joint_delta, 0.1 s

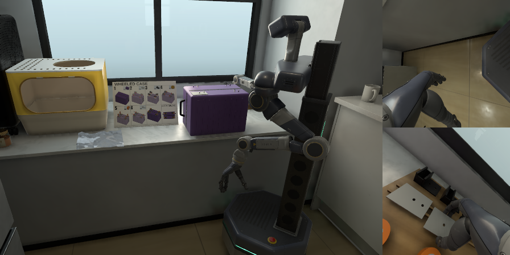R joints 50 65 -32 27 23 -52 9, 586 -657 702, 0 0 -100, 73 -69 0, 55, tips 15 10 124, 24 81 126, 6 80 125, -10 40 61, -21 40 55. L joints -13 -57 17 129 0 -63 -1, 127 305 596, -44 26 -86, -90 -4 44, 96, tips 15 12 123, 21 -106 124, 4 -106 125, -13 -107 122, -28 -104 102. Torso joints 421. Base. Camera -208 1329 1392, 46 -79 -41, -86 -51 3

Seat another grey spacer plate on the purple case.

R502502501511499487502485t500515499i499493500m500492499r500500498l500500498 B500500500
